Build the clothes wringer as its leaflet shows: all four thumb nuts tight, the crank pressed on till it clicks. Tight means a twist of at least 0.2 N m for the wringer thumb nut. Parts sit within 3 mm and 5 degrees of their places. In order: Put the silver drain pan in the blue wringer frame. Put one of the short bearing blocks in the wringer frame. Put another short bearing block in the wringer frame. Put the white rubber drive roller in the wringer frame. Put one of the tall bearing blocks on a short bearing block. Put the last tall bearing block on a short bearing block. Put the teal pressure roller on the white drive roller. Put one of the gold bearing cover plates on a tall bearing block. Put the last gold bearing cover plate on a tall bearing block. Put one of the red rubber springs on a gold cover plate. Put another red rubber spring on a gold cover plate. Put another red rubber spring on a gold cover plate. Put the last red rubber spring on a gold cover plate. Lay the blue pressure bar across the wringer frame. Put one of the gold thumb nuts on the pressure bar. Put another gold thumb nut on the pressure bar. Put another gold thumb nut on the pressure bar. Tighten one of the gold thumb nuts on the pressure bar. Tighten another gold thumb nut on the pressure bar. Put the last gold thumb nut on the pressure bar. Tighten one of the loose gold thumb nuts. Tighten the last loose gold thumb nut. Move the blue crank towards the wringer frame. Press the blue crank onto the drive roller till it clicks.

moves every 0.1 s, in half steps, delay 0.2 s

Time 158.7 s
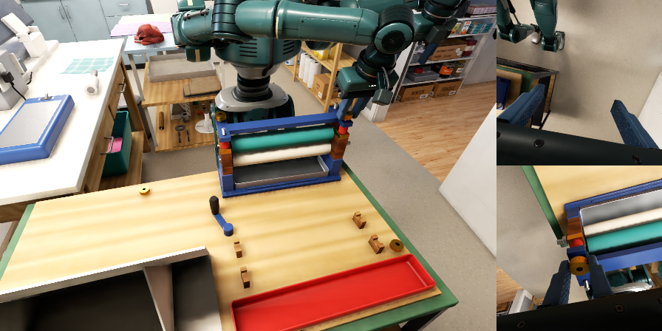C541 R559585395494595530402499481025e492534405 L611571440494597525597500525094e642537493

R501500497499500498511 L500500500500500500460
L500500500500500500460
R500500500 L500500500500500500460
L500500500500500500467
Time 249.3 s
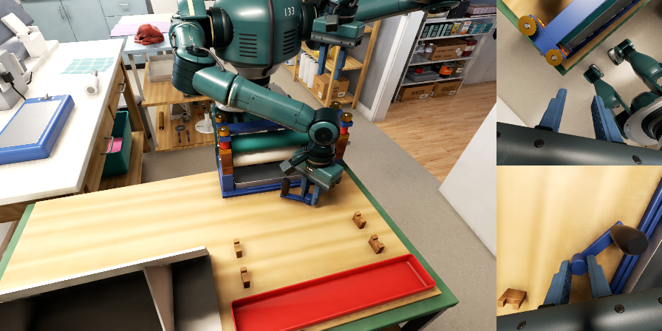C541 R539631368500600499434501575023e470557394 L553571423500600499423500564036e622529449

hold
hold
R500500500502500499515
R500500500502500499511
hold
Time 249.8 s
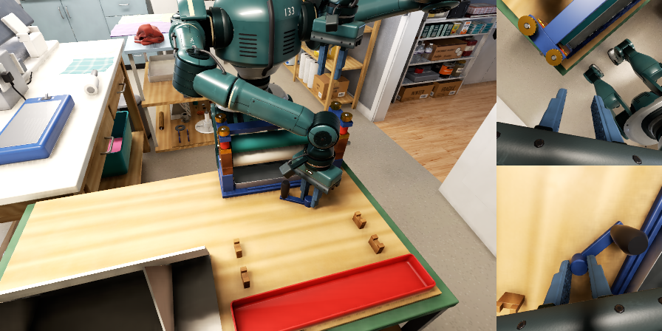C541 R539632368500600499434501575024e470558394 L553571423500600499423500564036e622529449

hold
R500486500
R500458500
R496426499
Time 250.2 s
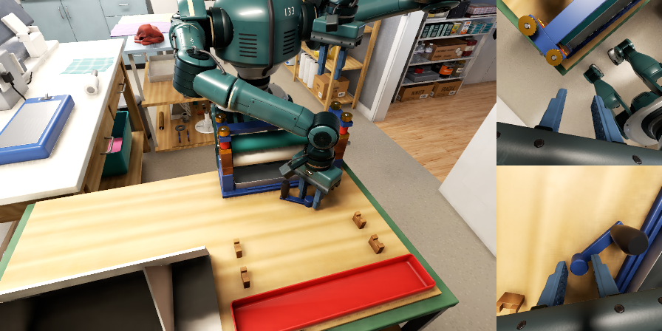C541 R539632368500600500434500575034e470557394 L553571423500600499423500564036e622529449

R488402502
R473388503
R460388505
R449392505
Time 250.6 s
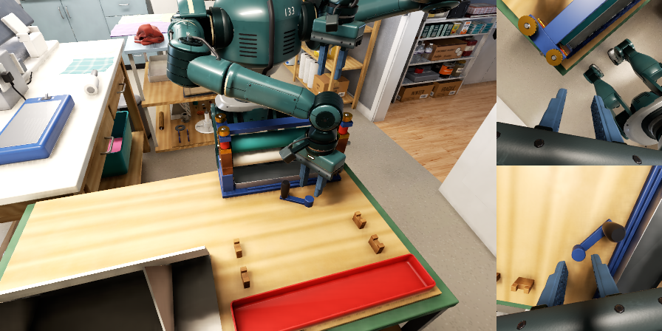C541 R537615369501600500434501575034e465547394 L553571423500600499423500564036e622529449

R443394507500500500500
R441396506
R441394506
R449408505
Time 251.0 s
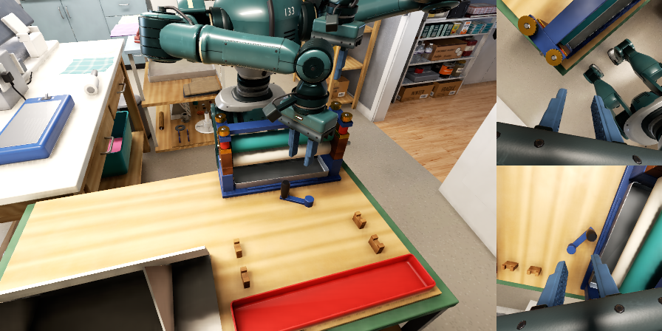C541 R526592370501600499434501575034e452535395 L553571423500600499423500564036e622529449

R459426504
R473450503
R488478502e492482507
hold
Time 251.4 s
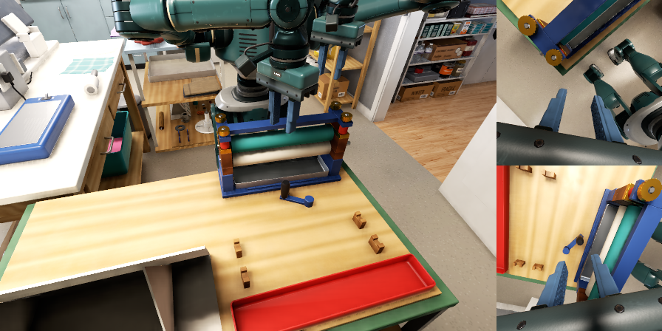C541 R516573370501600499435501576034e445528398 L553571423500600499423500564036e622529449

hold
hold
hold
hold
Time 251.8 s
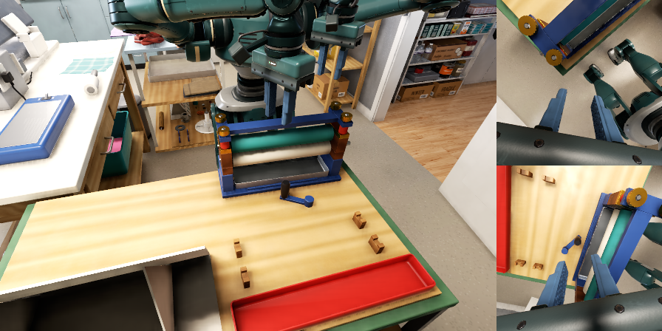C541 R515572371500600499434501576034e445527399 L553571423500600499423500564036e622529449

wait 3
L499496490504490499500
L495486474509470495500
L492480452516450490500
L487476437521432488500e444474460
L484484427526424491500e439480458
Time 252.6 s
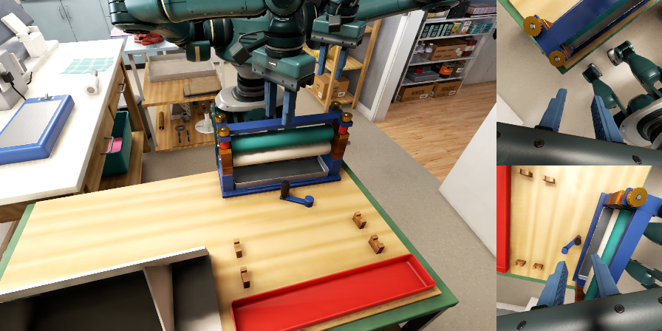C541 R515572371500600499434501576034e445527399 L552569419502600504415500552036e617527446

L483502426528420495500e443498456
L480530424529420498500e451520456
L480556422528418503500e460538457
L477576421528420507500e470554462
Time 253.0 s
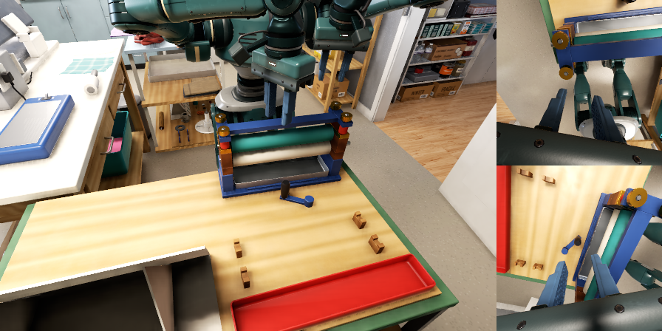C541 R515572371500600499434501576034e445527399 L548568404499597526400499498036e605526436

L475590422525420512500e477568464
L472596419522420516500e484576472
L473596416519422519500e485578475
L474598418516424522500e492580484
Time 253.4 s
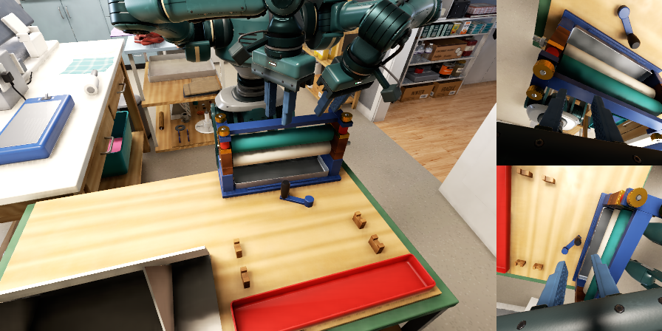C541 R515572371500600499434501576034e445527399 L543584387473589538419500442036e598540428

L475604422512428523500e497580491
L484598440508446518500e497568499
L491586467503470509500
L496562489
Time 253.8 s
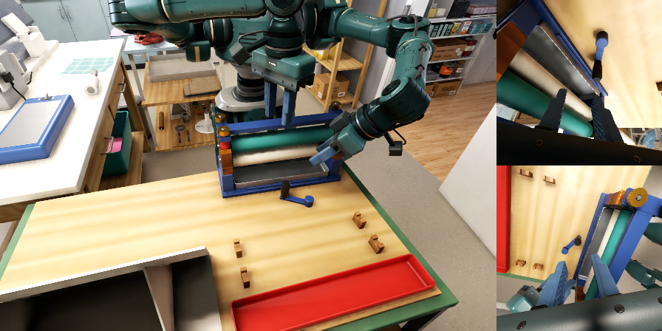C541 R515572371500600499434501576034e445527399 L538605370443578526459501409036e596555425

L499530498498498501500
hold
L500500500
hold
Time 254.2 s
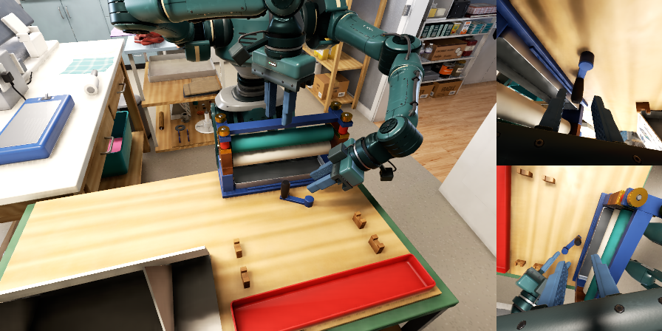C541 R515572371500600499434501576034e445527399 L538616368439576522467501406036e596560425

L500514500
L501540497
L501558497
L500560500
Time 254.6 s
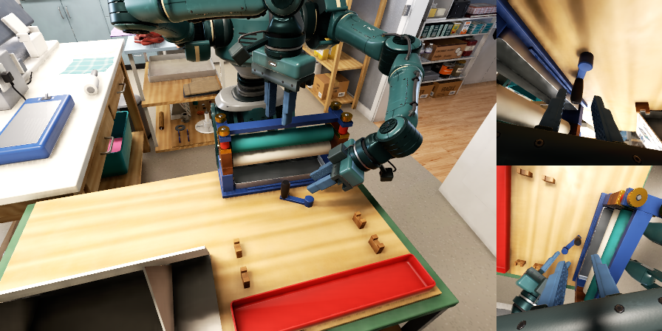C541 R515572371500600499434501576034e445527399 L538618368439576522467501406036e595563425

L498550501
L500538500
L500522500
L500510500
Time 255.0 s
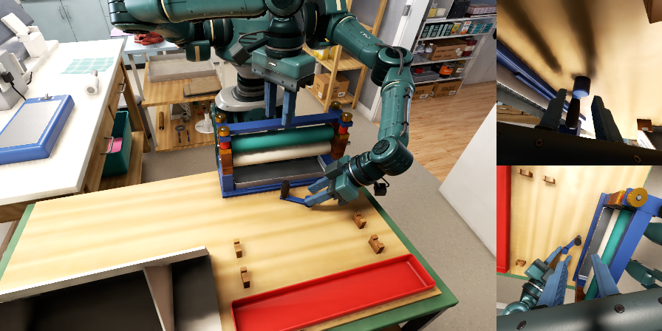C541 R515572371500600499434501576034e445527399 L538630368439576522467501406036e592569425

hold
hold
L500500500500500500478
hold
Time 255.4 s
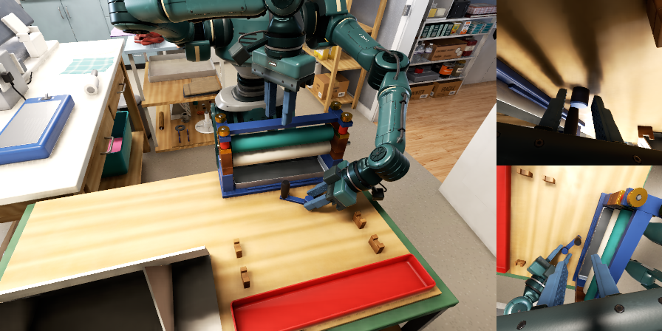C541 R515572371500600499434501576034e445527399 L538632368439576522467501406036e591570425

hold
hold
L500494500
L500466500e513474502
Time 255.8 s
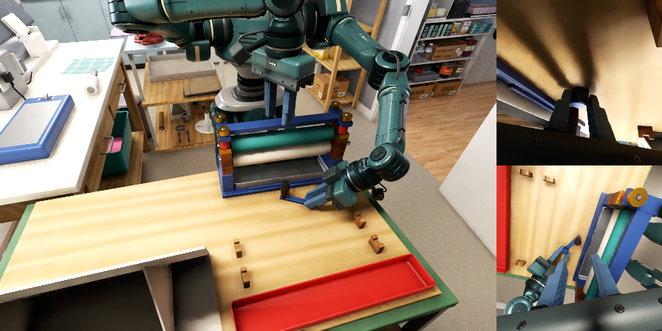C541 R515572371500600499434501576034e445527399 L538632368439576522467501406023e591570425

L502432499500496500500e525454500
L507400502498486494500e551428514
R500498500e498500501 L513380506497474491500e566414526
L518370511497458484500e570396537
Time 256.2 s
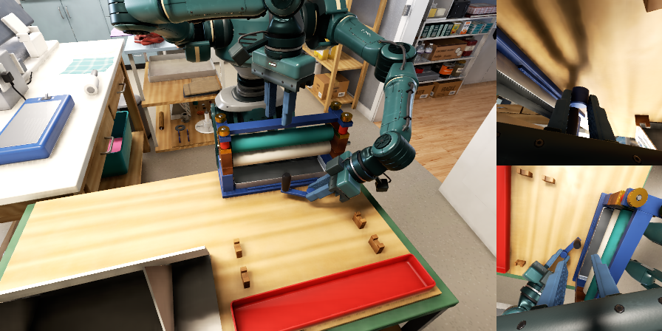C541 R515572371500600500434500576034e445527399 L538619367440578518472500404023e597561426

L524372513499446477500
L528372514502438474500
L531378517505436473500e517382549
L535392522509428471500e497382547
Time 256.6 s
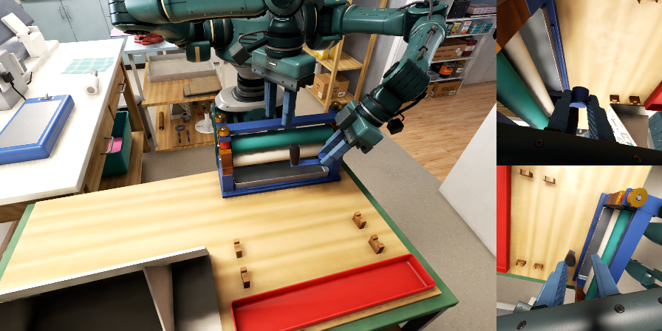C541 R515572371500600500434501576034e445527399 L543591370451587496509500400023e610537435

L538416525513422470500e481394543
L541448528519418470500e469414534
L543476532524416473500e461434522
L541494534528416476500e460452512
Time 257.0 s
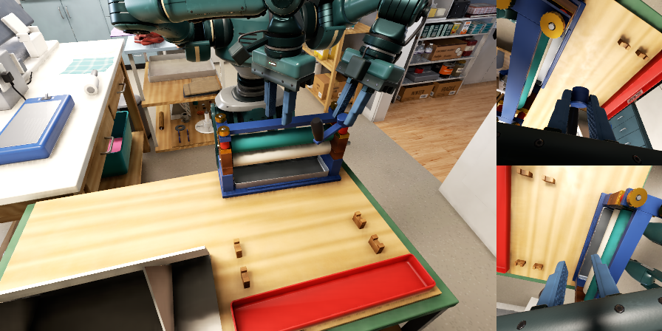C541 R515572371500600499434501576034e445527399 L551573375477596483560501420023e607515445

L538498536531418479500e465468502
L534498539533418485500e482494491
L533500540535416490500e504518486
L530500538535416497500e516528486
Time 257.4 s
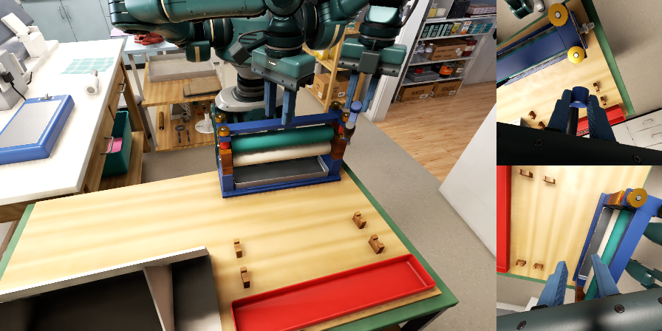C541 R515572371500600499434501576034e445527399 L559572383499600499595501470023e601508446

L528500537537418502500e523530492
L524498538535418509500e534530501
L521498537534418512500e548534511
L521500535531418517500e560538522
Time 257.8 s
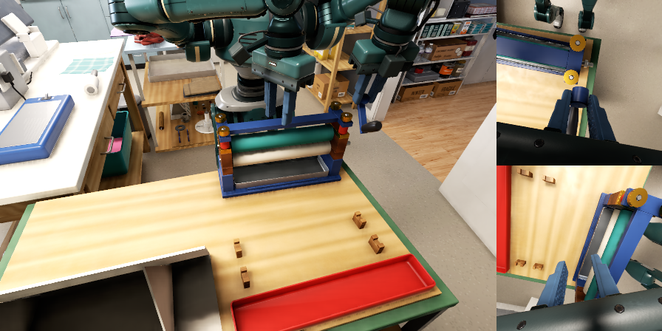C541 R515572371500600500434500576034e445527399 L565572391491597523595502531023e606514444

L519508531529418522500e571546535
L519528530526418527500e585562549
L517550526521418531500e590572564
L519578523515418533500e591590581
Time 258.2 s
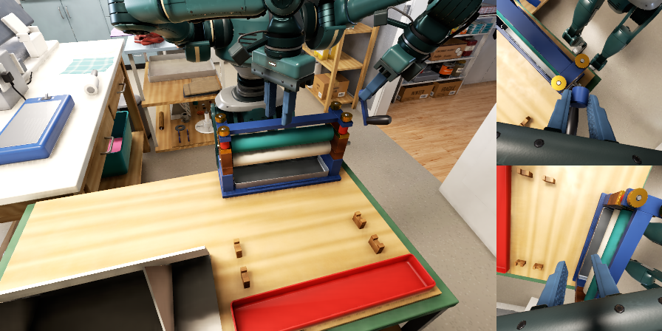C541 R515572371500600500434501576034e445527399 L569574398459587529560501580023e621524451

L520600521511418532500
L520612516505422534500
L519614512500430532500
L516604509498454520500
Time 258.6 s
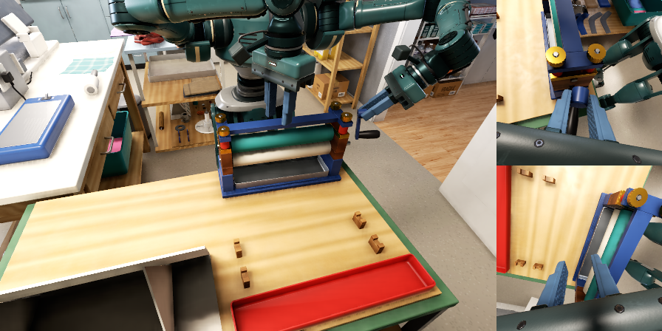C541 R515572371500600500434501576034e445527399 L574594402430571502504501600023e638543470

L510584505499478509500
L502546499
L500516500
L500500500499500498500
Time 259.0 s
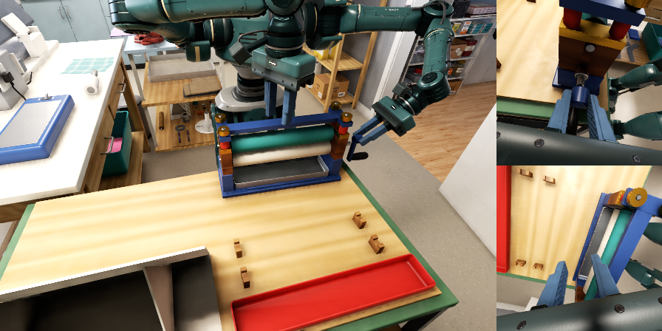C541 R515572370500600500434501576034e445527399 L576612403424563485481500598023e641552478

hold
hold
L497502499
L495502498
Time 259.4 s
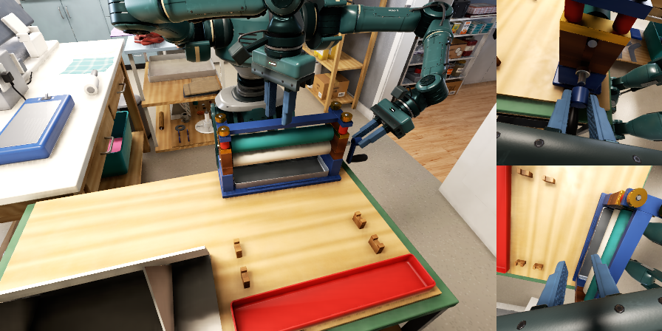C541 R515572371500600499434501576034e445527399 L576612403425564485481501598023e641552478

L490500497
L487500498
L485500499
L487500498
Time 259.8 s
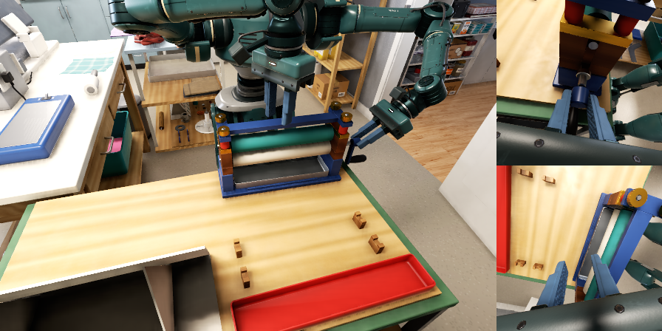C541 R515572371500600499434501576034e445527399 L574612403425564485481501598023e641552477

hold
L497500499
hold
hold
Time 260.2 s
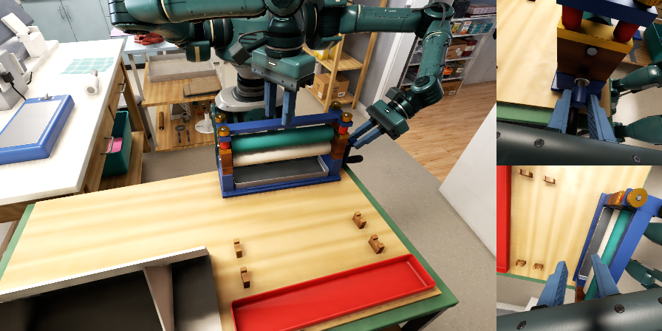C541 R515572371500600499434501576034e445527399 L572612403425564485481501598023e641552476

L491500499
L482500498
L482500496
L484498497
L487498498
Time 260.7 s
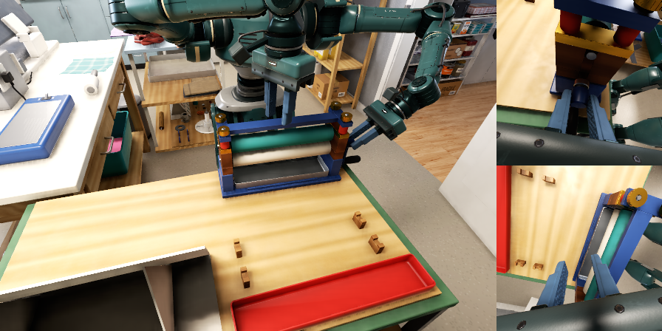C541 R515572371500600499434501576034e445527399 L570612402425564485481501598023e640552475

L487500498
hold
L491500499
L497500499
L503500501
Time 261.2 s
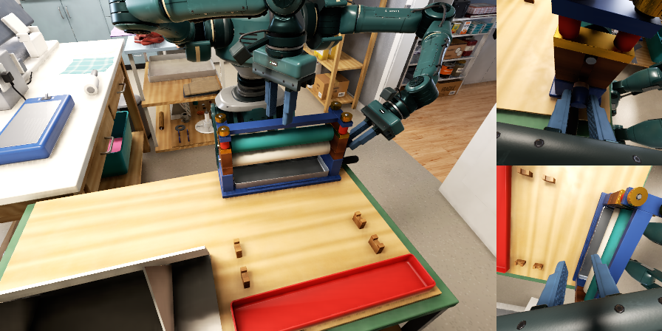C541 R515572371500600499434500576034e445527399 L569612402425564485481501598023e640552474

L507500502
L509500501
hold
hold
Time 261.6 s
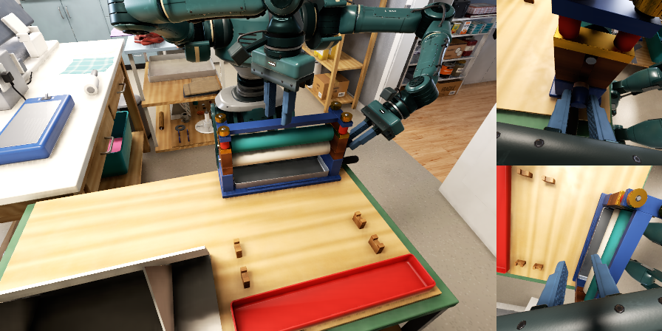C541 R515572370500600500435501576034e445527399 L569612402425564485481501598023e640552474

hold
L504500501500500500527
hold
hold
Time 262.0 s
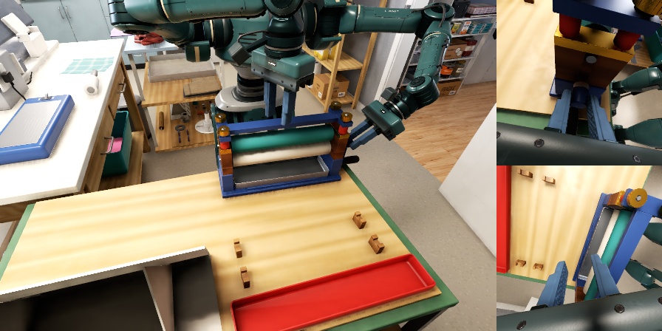C541 R515572371500600499434501576034e445527399 L570612402425564485481501598027e640552475

hold
hold
hold
L505498502
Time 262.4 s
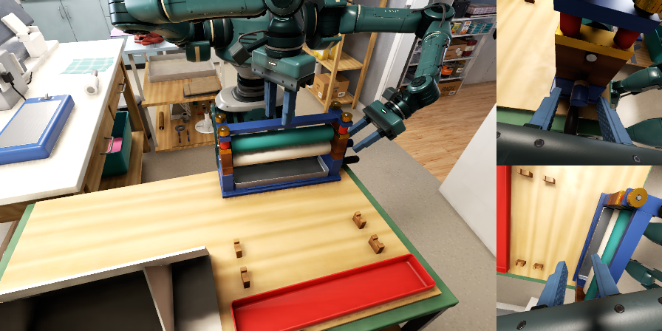C541 R515572371500600499434501576034e445527399 L570612402425564485481501598050e640552475

L527488505
L554474511
L580456517e511490551
L591442524e510486560
L582442523
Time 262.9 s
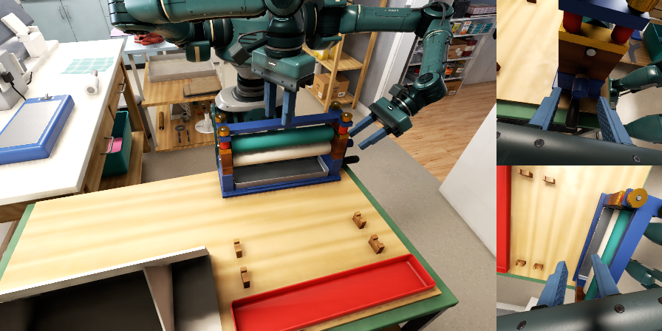C541 R515572371500600500434501576034e445527399 L578608404425564485481501598050e642551482

L563456518500500500500
L537474510
hold
hold
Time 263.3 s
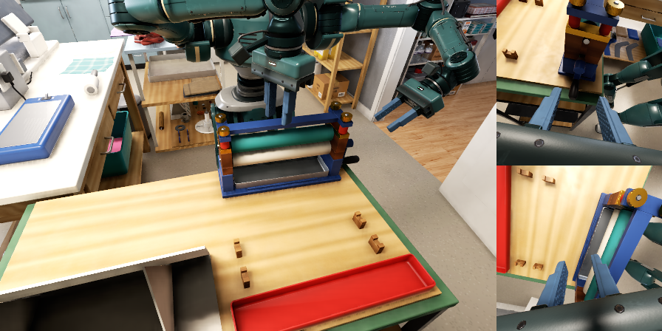C541 R515572371500600499434501576034e445527399 L594597408425564484481501598050e643550491

hold
hold
hold
hold
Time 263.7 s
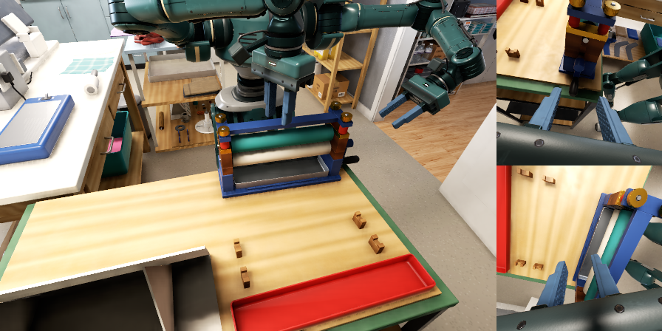C541 R515572371500600499434501576034e445527399 L594597408425564484481501598050e643550491

hold
hold
hold
hold
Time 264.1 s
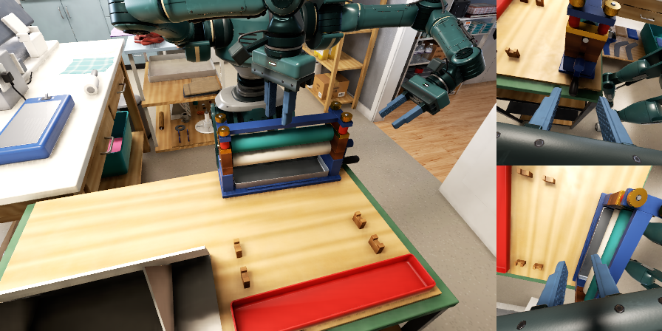C541 R515572371500600499434501576034e445527399 L594597408425564485481501598050e643550491

hold
hold
hold
hold
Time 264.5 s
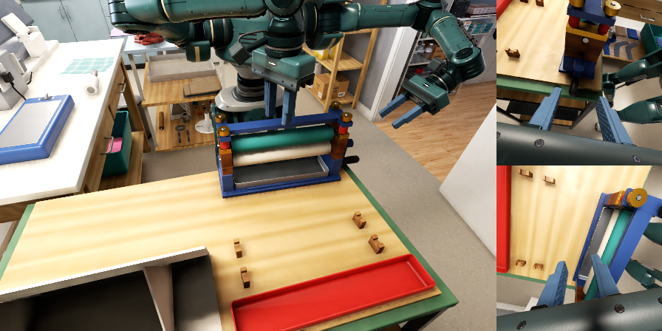C541 R515572371500600499434501576034e445527399 L594597408425564485481501598050e643550491

done
